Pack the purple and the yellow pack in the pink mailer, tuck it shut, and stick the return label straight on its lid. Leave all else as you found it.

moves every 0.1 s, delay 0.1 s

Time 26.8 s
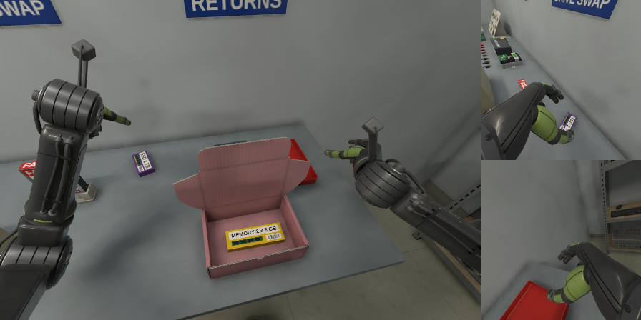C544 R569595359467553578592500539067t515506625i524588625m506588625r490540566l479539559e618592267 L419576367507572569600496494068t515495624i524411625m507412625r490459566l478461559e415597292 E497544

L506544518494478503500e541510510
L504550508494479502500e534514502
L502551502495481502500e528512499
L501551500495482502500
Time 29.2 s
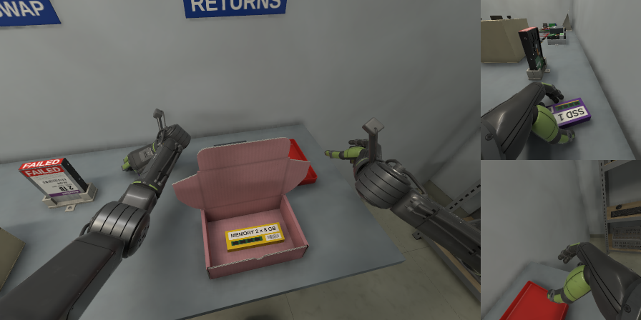C544 R569595359467553578592500539067t515506625i524588625m506588625r490540566l479539559e618593267 L413632384464582545584507554068t516494624i524412625m507412625r490459566l478461559e441595301 E497544

Lt499487500i500512500m500512500
Lt499489500i500512500m499512500
Lt499500500i499501500m499500500
Lt500494499i499502499m499501499r500500499l501500499
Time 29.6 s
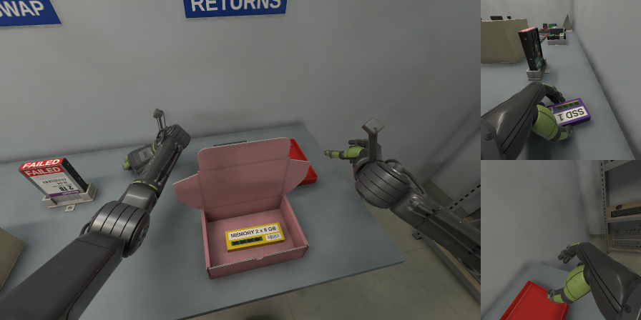C544 R569595359467553578592500539067t515506625i524588625m506588625r490540566l479539559e618593267 L412632384464582545584507554049t516486625i524423626m507422626r490459566l478461559e441595301 E497544

Lt500488498i499504499m499503498r500500497l501500497
Lt500487498i499506499
Lt500487498i499508499m499507499r500500497l501500497
Lr500500497
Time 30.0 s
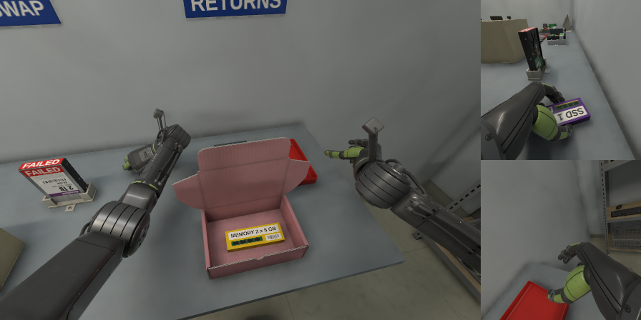C544 R569595359467553578592500539067t515506625i524588625m506588625r490540566l479539559e618592267 L412632384464582545584507554047t516484624i523422625m507422625r490460561l479461555e441595300 E497544

Ll501499498
Li500508499r500500497l500500498
hold
L499499498r500499497l500500498
L499489499
L499478499
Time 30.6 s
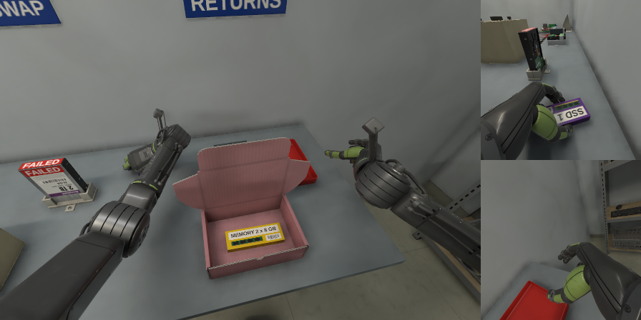C544 R569595359467553578592500539067t515506625i524588625m506588625r490540566l479539559e618592267 L412631384464582545584507554047t515484624i524422625m506422625r490459558l479460552e441595300 E497544

L500469497501501500500r500499498l500499499
L500469494502503500500
L500472488504508500500e480518487
L501475482506512500500r499499499l500499499
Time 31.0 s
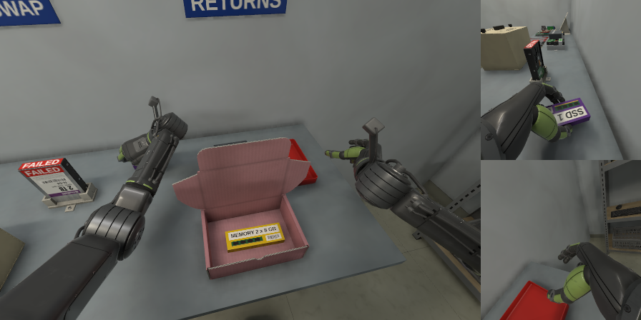C544 R569595359467553578592500539067t515506625i524588625m506588625r490540566l479539559e618592267 L413618381467580550587505549047t515484624i524422625m506422625r490458556l478460551e436599297 E497544

L501479477507515500500
L502480474509518500500
L503481471510520499500
L503479468511523499500
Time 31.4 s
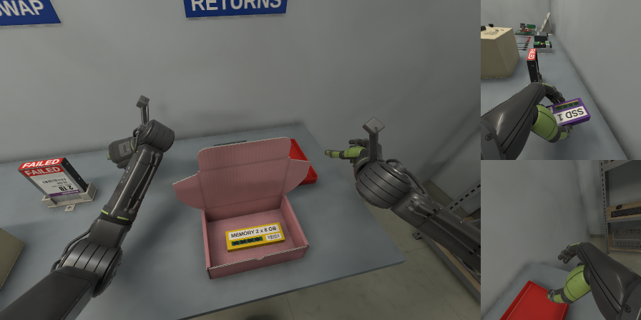C544 R569595359467553578592500539067t515506625i524588625m506588625r490540566l479539559e618592267 L415609371483573566597500525047t515484624i524422625m506422625r490457556l478459551e424611283 E497544

L502477465512525500500
L502477464513526500500e461514450
L503477465513525499500e461507449
L503480471511521499500
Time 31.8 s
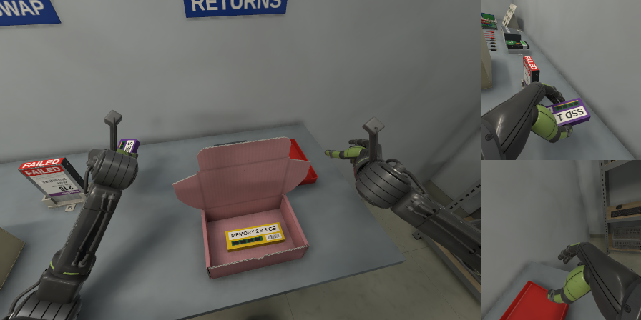C544 R569595359467553578592500539067t515506625i524588625m506588625r490540566l479539559e618592267 L417599357511560580599499488047t515484624i524422625m506422625r490457556l478459551e408618262 E497544

L502484478508517500500
L502491487505510500500
L501496495
hold
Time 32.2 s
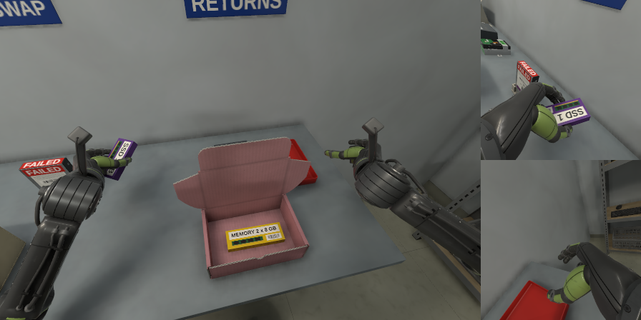C544 R569595360467553578592500539067t515506625i524588625m506588625r490540566l479539559e618593268 L418595351524553581596500472047t515484624i524422625m506422625r490457556l478459551e402618252 E497544

hold
hold
B495497503
B485491508
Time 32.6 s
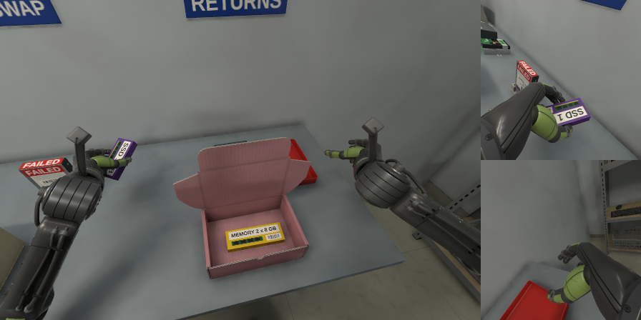C544 R569595359467553578592500539067t515506625i524588625m506588625r490540566l479539559e619592267 L418595351524553581596500472047t515484624i524422625m506422625r490457556l478459551e402618251 E497544

B474484514
B465478520
B457472524
B451469527
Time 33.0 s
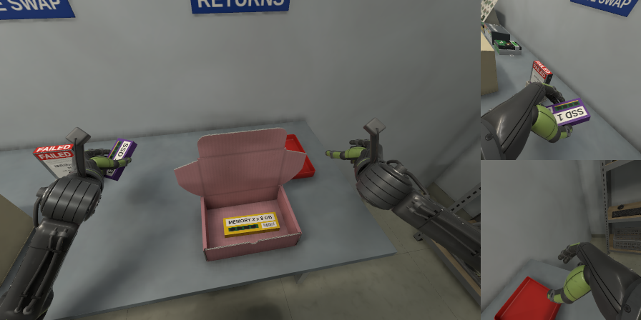C544 R570595359467553578592500539067t515506625i524588625m506588625r490540566l479539559e619592266 L418595350524553581596500472047t515484624i524422625m506422625r490457556l478459551e402618251 E497544

B448467529
B448466530
B450467529
B453470527
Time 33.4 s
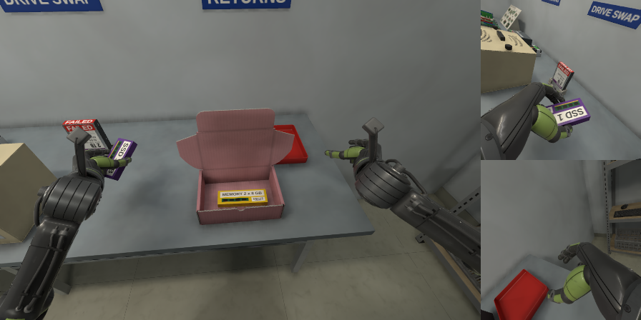C544 R569595360467553578592500539067t515506625i524588625m506588625r490540566l479539559e618593268 L418595351524553581596500472047t515484624i524422625m506422625r490457556l478459551e402618253 E497544

B460475523
B468480518
B478486512
B489493506
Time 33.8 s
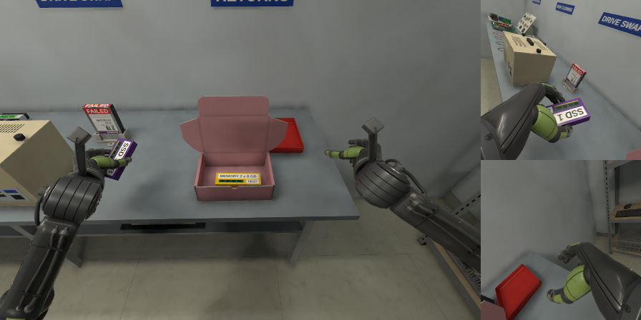C544 R569595360467553578592500539067t515506625i524588625m506588625r490540566l479539559e617593269 L418595351524553582596500472047t515484624i524422625m506422625r490457556l478459551e401618253 E497544

hold
hold
hold
hold
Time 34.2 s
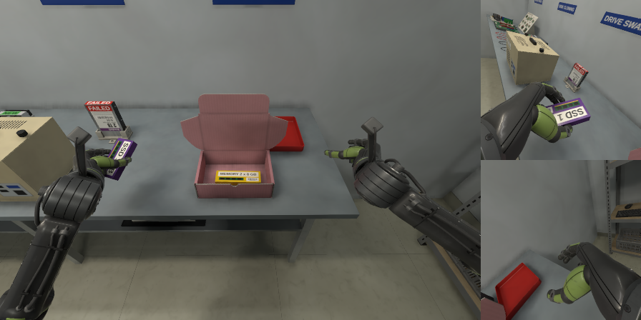C544 R569595359467553578592500539067t515506625i524588625m506588625r490540566l479539559e619593267 L418595351524553581596500472047t515484624i524422625m506422625r490457556l478459551e402618251 E497544

hold
R498498500500492500500 L513500500499506502500
R494497503500484499500 L525503505498512504500
R491497505500478499500 L535504508497518506500
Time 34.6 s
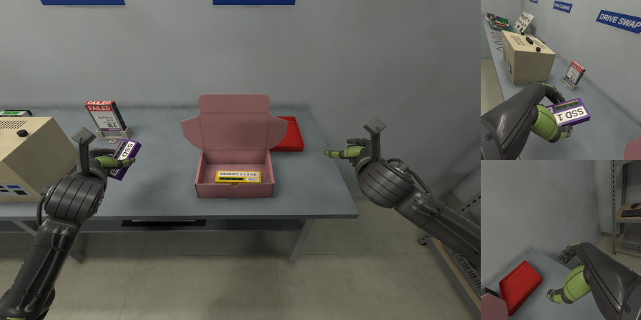C544 R567595360455554572585499553067t515506625i524588625m506588625r490540566l479539559e621589265 L426596352531556577592503460047t515484624i524422625m506422625r490457556l478459551e402618253 E497544

R489496506499473499500 L542505509497521506500e496493511
R489496506499471499500 L545505509497522506500
R488495506499471500500 L545505509496523507500
R488495506499471500500 L544504509496523507500
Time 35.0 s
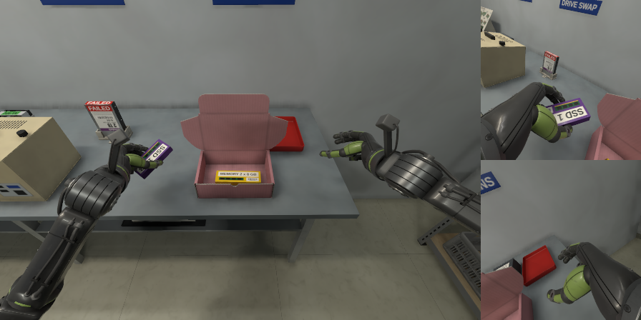C544 R560594362430555545555501584067t515506625i524588625m506588625r490540566l479539559e627578261 L446599356548564560573509432047t515484624i524422625m506422625r490457556l478459551e401615259 E497544

R488495507500473499500 L544504510497522506500
R490495506501477499500 L545505510497522506500e505490524
R492495505501482500500 L546505510497523507500
R495496502500489500500 L546504510497523507500
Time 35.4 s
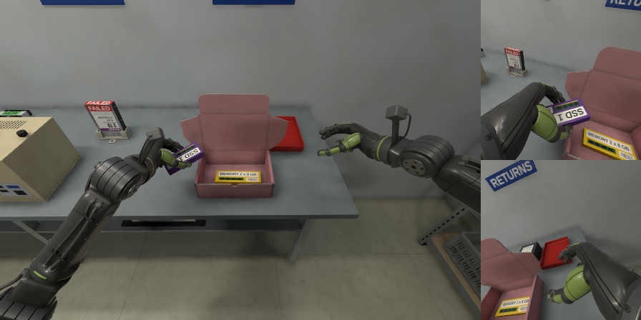C544 R557593364420556524528500596067t515506625i524588625m506588625r490540566l479539559e627573264 L464602360557571541548511413047t515484624i524422625m506422625r490457556l478459551e404611270 E497544

R497498499 L546504510496523507500
L546504510496523507500
L545504510497522506500
L538503508497518505500
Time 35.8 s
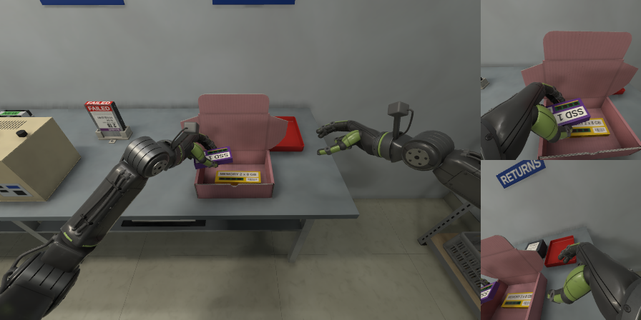C544 R556592364420556520525500597067t515506625i524588625m506588625r490540566l479539559e627573265 L485605364559579516515509402047t515484624i524422625m506422625r490457556l478459551e412606283 E497544

L529502506498514504500
L516501503499508502500
Li499508499m501505499
hold
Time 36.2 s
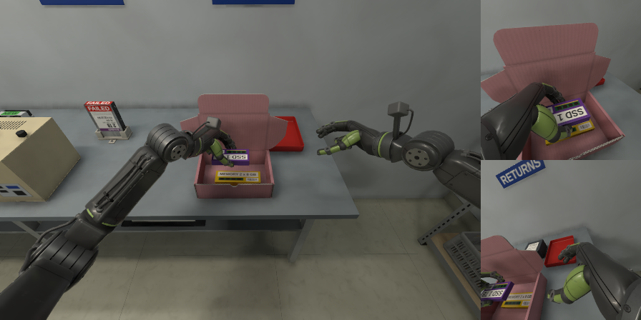C544 R556593364420556520525500597067t515506625i524588625m506588625r490540566l479539559e627573264 L493606365557582506501507400047t515484624i524422625m507422625r490457556l478459551e416603288 E497544

hold
hold
hold
L504509500
L509520501
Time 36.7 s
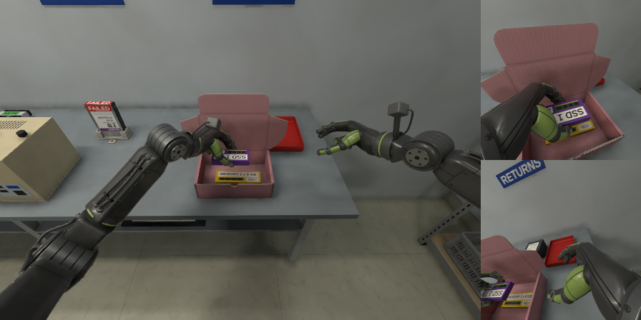C544 R556593364420556520525500597067t515506625i524588625m506588625r490540566l479539559e627573265 L493606365557582507501507400047t515484624i524423625m507422625r490457556l478459551e417604288 E497544

L507529500
L501531499e500510491
L499528499
L498522499
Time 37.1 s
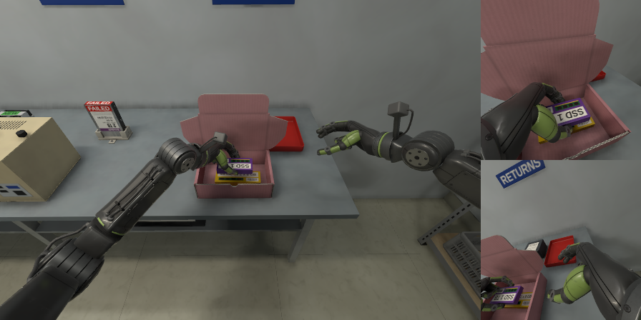C544 R556592364420556520525500597067t515506625i524588625m506588625r490540566l479539559e627573265 L496619365557582506501507400047t515484624i524423625m507422625r490457556l478459551e418608284 E497544

L499515499
L499512499t501490499i499506499m500504499
Lt500497500i500502500m500501500
L499501499t500501500i500499500m500499500
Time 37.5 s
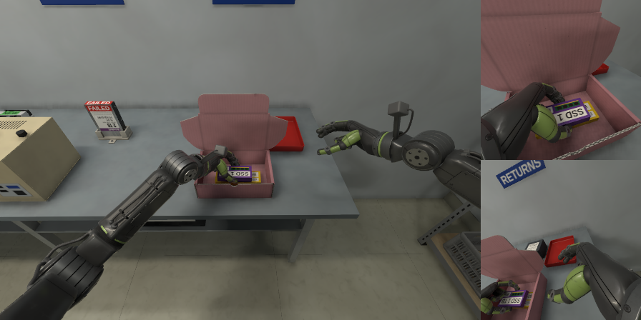C544 R556592364420556520525500597067t515506625i524588625m506588625r490540566l479539559e627573265 L496626366557582507501507400048t515485624i523422625m507422625r490457556l478459551e418610282 E497544

Lt500503500i500497500m500497500
Lt500504500i500495500m500495500
Lt500505500i500495500m500495500r500500503l500501503
Lt500503500m499496500r500501504
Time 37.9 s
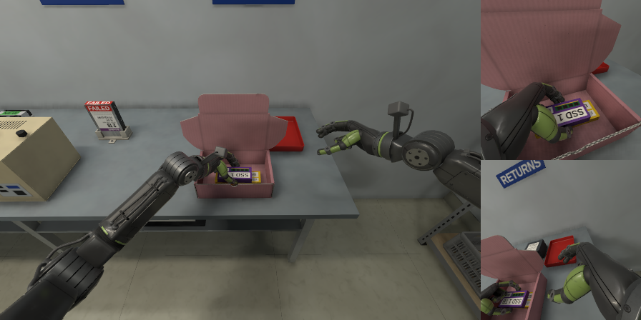C544 R556592364420556520525500597067t515506625i524588625m506588625r490540566l479539559e627573265 L496626366557582507501507400056t515489624i524418625m507418625r490457556l478459551e418610282 E497544

Lr500502507l501502506
Lm499500500r500501504l501501503
Lr500499503
Lr500500502l500500502
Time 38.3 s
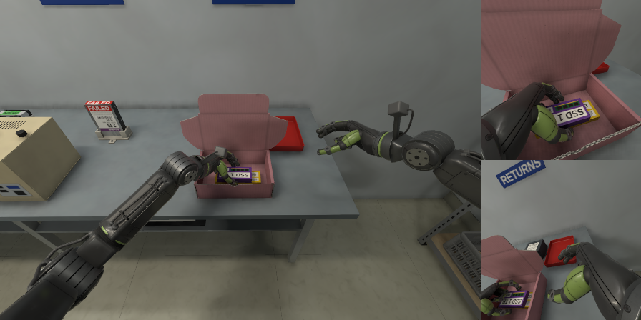C544 R556592364420556520525500597067t515506625i524588625m506588625r490540566l479539559e627573265 L496626366557582507501507400060t515491624i524416625m506416625r490459563l478461556e418610282 E497544

Ll501501502
Lr500500502l500500502
R498499501t500505500i500494500m500494500 L500497499r500500502l500500502
R493497512500496499500t500511500i500488500m500488500 L500486497
R487496525500491497500t500511500i500488500m500488500 L500473495r500501501
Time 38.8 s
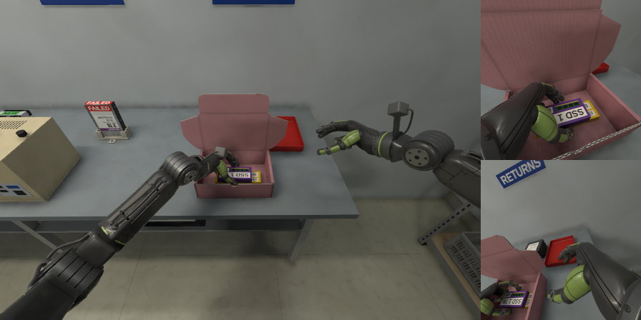C544 R555592365420556520524500597061t515508625i524584625m506584625r490540566l479539559e626575267 L496625366557582507501507400060t515491624i524416625m506416625r490459566l478461559e418609283 E497544

R480495537500488496500t500510500i500488500m500488500 L499464495l501500500
R477495542500486496500t500510500i500493500m500493500 L496460495t500493500i500506500m500506500
R479495537500487496500t500509500i500495500m500495500 L485463495500500498500t500487500i500512500m500512500
R484495527500491497500t500502499i500497499m500497499 L473469495499501496500t500488500i500512500m500512500
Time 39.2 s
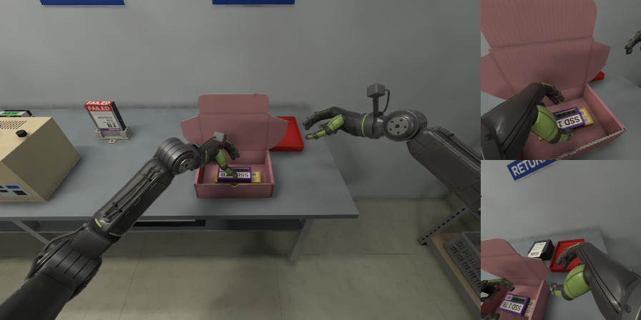C544 R546591382420560502503500600032t515523625i524570626m506570625r490540566l479539559e611580287 L493609363558581507502507400048t515485624i524422625m506422625r490460566l479461559e416605286 E497544

R491496514500495498500t501514496i499490498m500490497r500500498l500500498 L460477497499501494500t500490500i500511500m500511500
R497497503t500505499i500497500m500497499r499500500l501500500 L453485499499500493500t500498500i500505500m500505500
Rt501514497i499495499m500495499r500500498l500500499 L450490500498500493500t500498500i500503500m500503500e468492483
Rt500498501i500501500m500501501r500500501l500500501 L449490501498500493500t500501500e469490482
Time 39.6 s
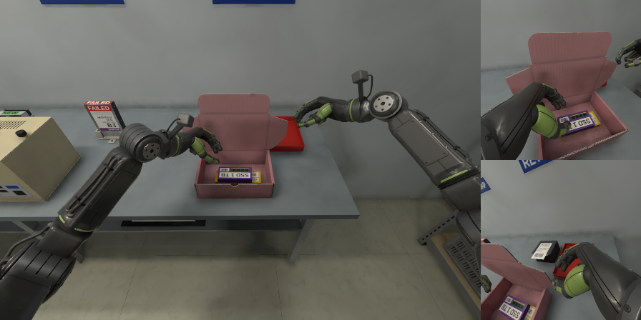C544 R545590386421561498498500600018t516532623i523564625m506564624r490540565l479539559e607580292 L478602363564576505502505400030t515477624i524432625m506432625r490460566l479461559e403601280 E497544

Rt499493502i501503501m500503502 L449490501499500492500t500496499i500502499m500503499r500500499
Ri501504501 L450490502499501492500t500497500i500501500m500501500r501500500
L453489508498501493500t500496500i500502500m500502500r500500499
Rm500501500 L459487517498500493500t501492499i499504500m500503499r500500497l500499498
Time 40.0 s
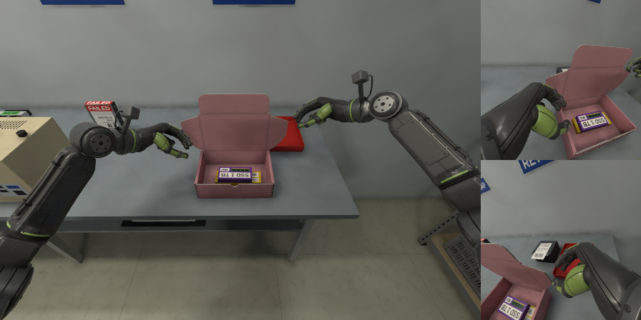C544 R545590386421561499498500600024t515527624i524567625m506567626r490540566l479539559e607580292 L456598364573569503501503400026t515474624i524433625m506434625r490460566l479461559e393597274 E497544

L475486529499500494500t500500501i500499500m500499500r499500500l500500501
L491486538499500496500t500502500r500500501l500500501
L501487537499500497500
L503490528
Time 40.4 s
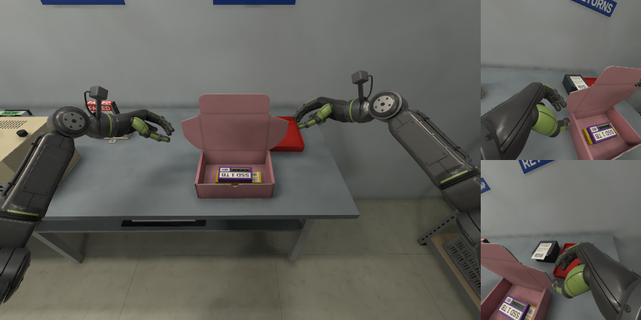C544 R545590386421562499499500600026t515526624i524567625m506567625r490540566l479539559e607580292 L447591379579562500501500400025t515473624i524433625m506433625r490460566l479461560e399592285 E497544

L502494514t500501500
L500497503501499500500
hold
hold
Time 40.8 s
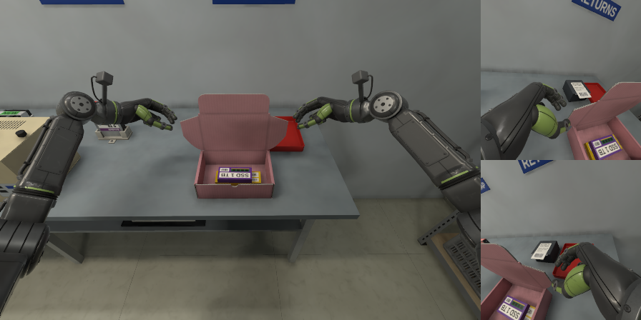C544 R545590386421561499498500600026t515526624i524567625m506567625r490540566l479539559e607580292 L448590383579562501501500400026t515474624i524433625m506433625r490460566l479461560e401590288 E497544

hold
hold
L501499499
hold
L501499498
